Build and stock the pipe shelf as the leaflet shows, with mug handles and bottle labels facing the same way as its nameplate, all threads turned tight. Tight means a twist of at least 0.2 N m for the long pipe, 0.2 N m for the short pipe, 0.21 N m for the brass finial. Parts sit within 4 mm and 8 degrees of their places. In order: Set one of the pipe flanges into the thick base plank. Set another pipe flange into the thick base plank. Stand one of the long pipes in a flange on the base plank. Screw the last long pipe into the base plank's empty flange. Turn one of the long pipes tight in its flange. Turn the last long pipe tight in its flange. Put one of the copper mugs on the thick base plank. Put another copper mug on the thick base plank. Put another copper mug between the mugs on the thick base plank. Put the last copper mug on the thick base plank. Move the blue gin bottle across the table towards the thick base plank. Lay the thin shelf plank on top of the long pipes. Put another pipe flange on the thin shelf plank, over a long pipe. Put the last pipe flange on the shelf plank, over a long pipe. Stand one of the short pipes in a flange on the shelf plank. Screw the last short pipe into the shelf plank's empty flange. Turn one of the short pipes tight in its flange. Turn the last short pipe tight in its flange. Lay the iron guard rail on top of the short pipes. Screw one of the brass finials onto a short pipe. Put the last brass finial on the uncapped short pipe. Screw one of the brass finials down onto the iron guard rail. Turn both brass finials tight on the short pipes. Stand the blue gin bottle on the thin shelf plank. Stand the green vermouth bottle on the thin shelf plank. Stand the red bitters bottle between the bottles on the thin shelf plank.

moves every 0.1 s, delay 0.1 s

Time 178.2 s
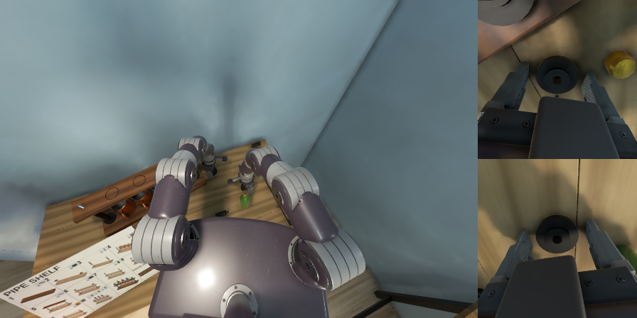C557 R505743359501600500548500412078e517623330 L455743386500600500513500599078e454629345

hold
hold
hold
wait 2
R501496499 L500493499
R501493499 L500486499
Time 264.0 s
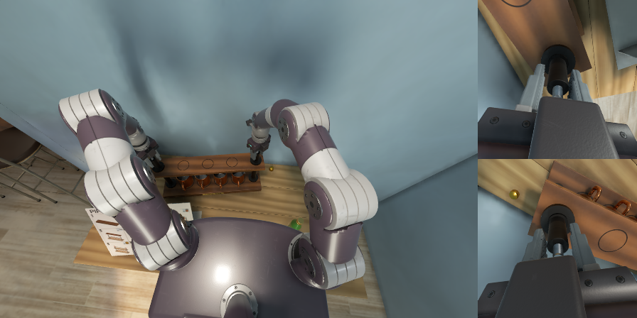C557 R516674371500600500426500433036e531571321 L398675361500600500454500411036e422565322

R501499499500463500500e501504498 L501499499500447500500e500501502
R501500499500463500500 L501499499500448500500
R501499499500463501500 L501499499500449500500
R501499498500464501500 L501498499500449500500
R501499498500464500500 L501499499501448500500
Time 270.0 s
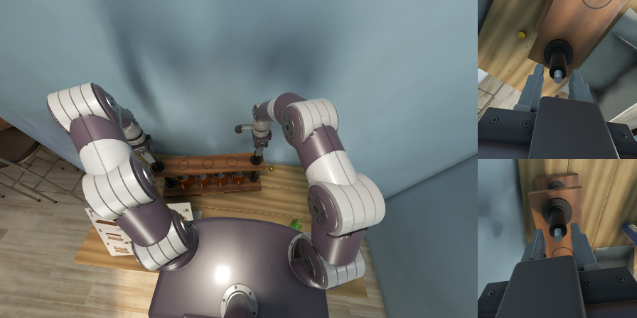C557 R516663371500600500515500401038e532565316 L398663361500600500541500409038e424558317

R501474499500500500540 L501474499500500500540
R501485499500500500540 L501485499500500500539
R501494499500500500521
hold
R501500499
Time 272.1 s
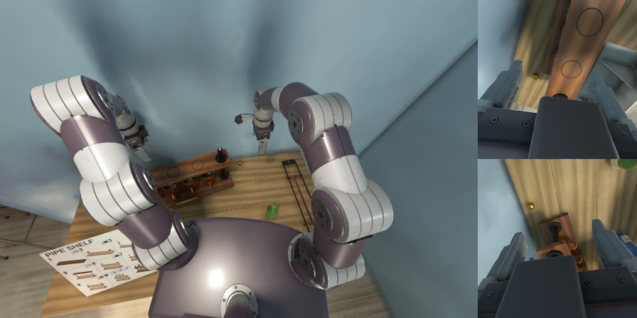C557 R517652371500600500515500401094e533559313 L398652361500600500541500409094e427552313

B492475418
B492474416
B492474415
B492474415
B492474417
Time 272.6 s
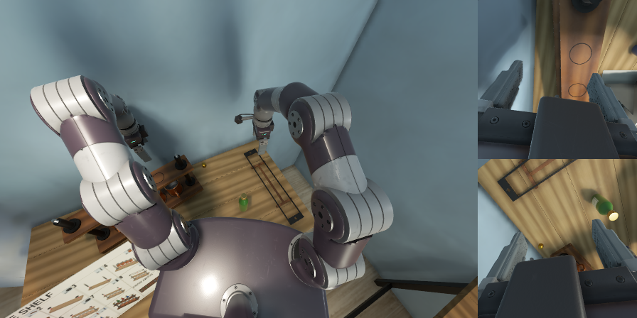C557 R516652371500600500515500401094e533559313 L398652361500600500541500409094e426552313

B492475420
B493476422
B493478427
B494479432
B494481440
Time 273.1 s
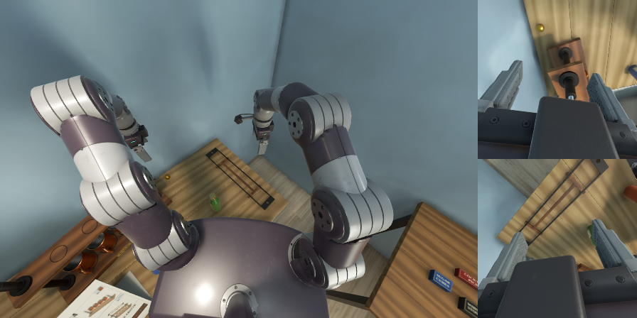C557 R516652371500600500515500401094e532559313 L398652361500600500541500409094e426552313

B495484447
B496486454
B497489462
B498491471
B499494481
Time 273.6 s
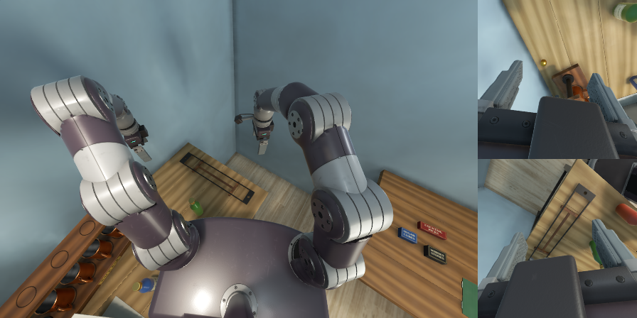C557 R516651371499600500515500401094e532559313 L398652361500600500541500409094e426553313

B499497490
hold
hold
hold
hold
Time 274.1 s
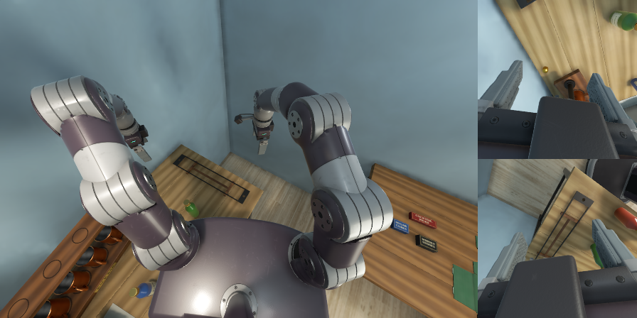C557 R516652371500600500515500401094e532559313 L398652361500600500541500409094e426553313

R502499499
hold
hold
hold
R501500499
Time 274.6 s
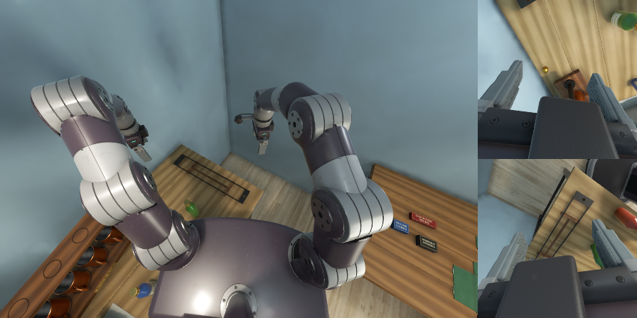C557 R516651371500600500515500401094e532559313 L398652361500600500541500409094e426552313

R501505499e500506501 L501504499e500506501
R501513499e500514501 L501512499e500514501
R501520498e500521501 L502521499e500521501
R501525499e500524501 L501525499e499524502
R501525499e500524502 L501525499e499524502
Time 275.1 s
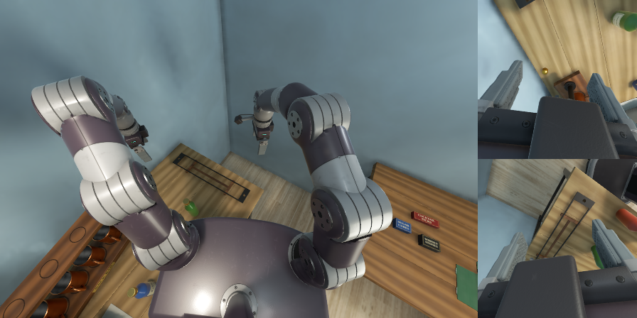C557 R516652371500600500515500401094e532560313 L398652361500600500541500409094e426553314

R501522499e500522501 L501522499e499522501
R501519498e500521500 L501519498e500521500
R501517498e500520499 L501516498e501520499
R501511499e500517499 L501511498e501517498
hold
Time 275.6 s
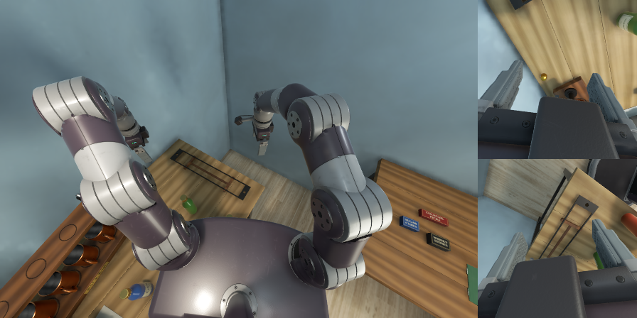C557 R516653371500600500515500401094e532560313 L398653361500600500541500409094e426553314

L501499499
hold
hold
hold
R500502497500496500500 L501501501500501500500
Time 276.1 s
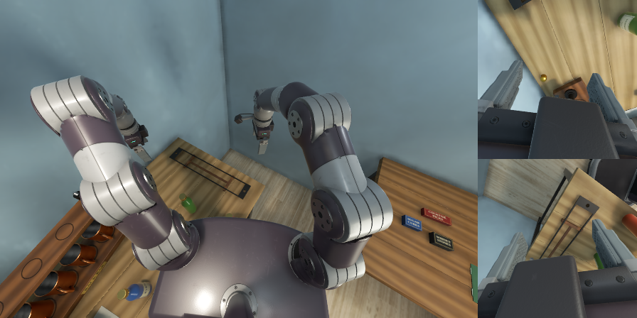C557 R516651371500600500515500401094e532559313 L398652361500600500541500409094e426552313

R498506496500492500500 L502504502500503500500
R495512494500485500500e496501504 L504509505500505500500e499504503
R493518492500477500500 L506514508500507500500
R491523490500470500500 L507520513500510500500
R489527489500465500500 L508525516500513500500
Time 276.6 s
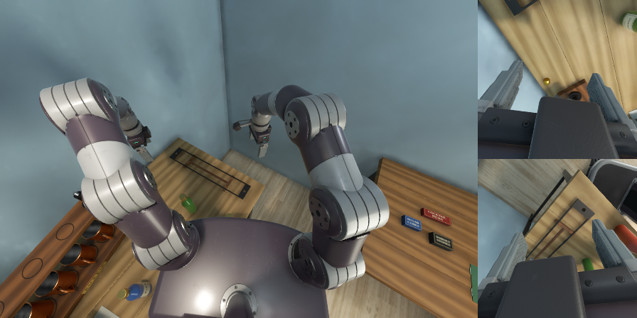C557 R514657369500600500536500407094e531561314 L399656364500600500534500406094e426556316

R489528488500463500500 L510528518501515500500
R488529487500462501500 L511531519501516501500
R488528487500462501500 L511531519501516501500
R488528488500463500500 L510531520501516500500
R488529488501462500500 L510532520501516500500
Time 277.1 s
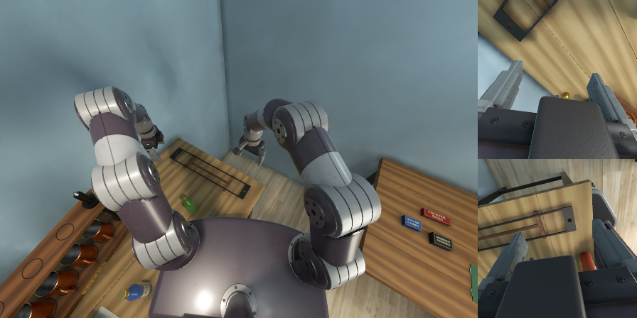C557 R508672363500600500586500449094e526567316 L404671374500600500509500400094e426567327

R488529488501462501500 L511532520501516500500
R488529487500462501500 L511531520501516500500
R489529487500463500500 L511531520501516501500
R488528488500463500500 L510531521501517501500
R488528488500462500500 L510531520501516500500
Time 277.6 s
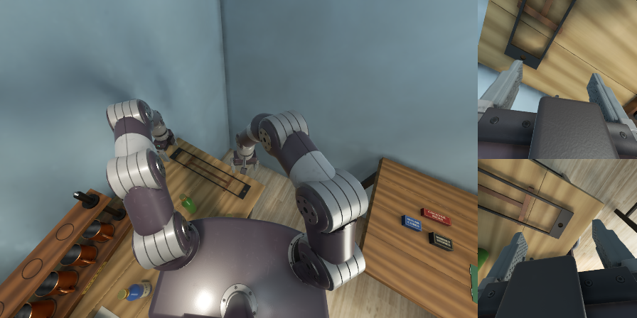C557 R501688357500600500599500517094e520576318 L409689385500600499479499402094e427584337

R488528488500462501500 L510529519501515500500
R488528488500463501500 L509527517501514500500
R490525489500468500500 L508521515501512500500
R492520491501473500500 L506516510501509500500
R495514493501481501500 L504511507501506501500
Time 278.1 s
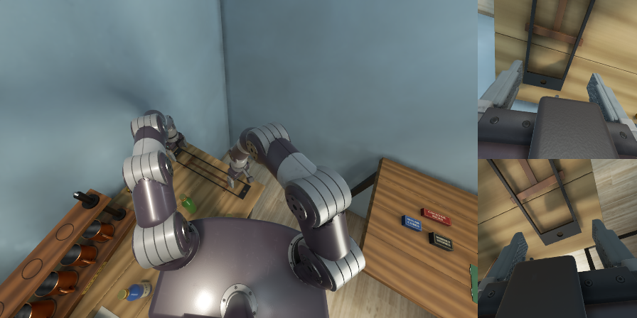C557 R495703352501600499567500574094e513587320 L414704394500600499454499411094e429602344

R497508495500488501500 L503506504501504501500
R499503497
R500500498500499500500 L501500500
hold
hold
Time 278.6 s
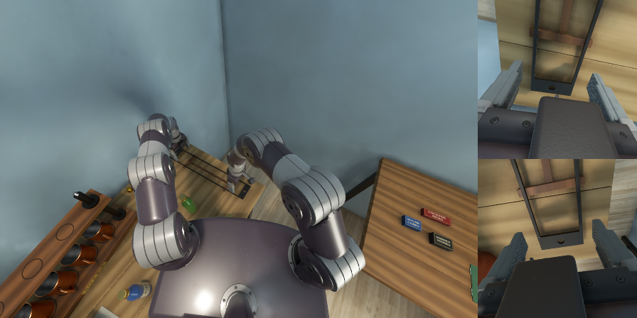C557 R493707350500600500551500586094e511590320 L414707397500600500448500414094e430607345

R500503500 L501502498
R500508500 L501508498
R500515499 L501515498500500499500
R499519499 L500519499
R500521499 L501520499
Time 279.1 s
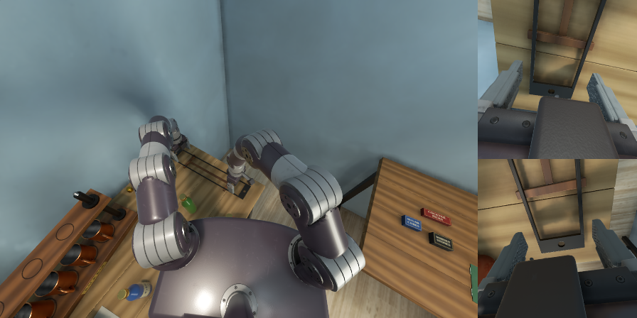C557 R492711350500600500551500586094e511593321 L414711397500600500449500414094e430610345

R500519499501500501500 L501518499
R501516499 L501515498
R501512499 L501511499
R501508499 L501509499
R501506499 L501507499
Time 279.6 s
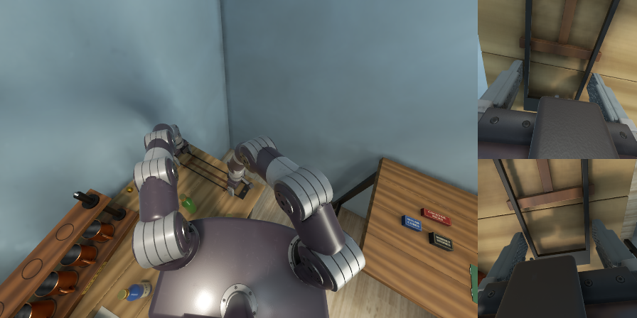C557 R492721350500600500551500586094e510602322 L414721397501600499449500414094e430620345

R501503499
R501501499
hold
hold
R500499499500500500481 L501499499501500500481
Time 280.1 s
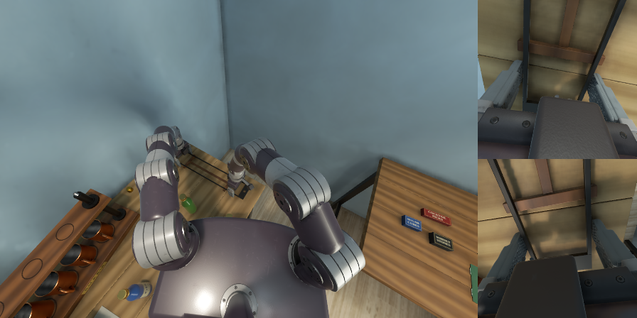C557 R492723350500600500551500586094e510603322 L415723397501600500449500414094e430622345

hold
hold
hold
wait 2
R503495500500499500500 L501495497500498500500
R505491501500498500500 L502490495500497500500
